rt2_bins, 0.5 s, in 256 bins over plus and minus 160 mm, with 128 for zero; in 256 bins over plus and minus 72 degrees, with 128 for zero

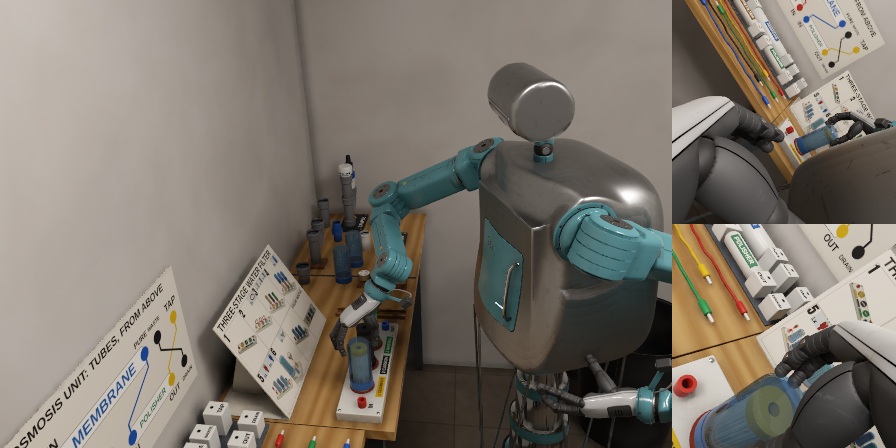R 437 -87 150, 0 -1 -100, 100 7 0, 66, tips 15 6 125, 24 87 125, 6 87 125. L 63 203 218, 24 -97 3, -91 -22 34, 96, tips 15 12 123, 21 -106 124, 4 -106 125. Base. Camera 588 1044 1017, -10 -90 -42, -98 15 -9

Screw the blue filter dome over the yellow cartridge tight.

0 127 129 130 128 129 216 84 128 128 128 128 128 128 128 128 128 128 128 128 128 128 128 0 128 128 128 128 128 128 128 128 128 128 128 128
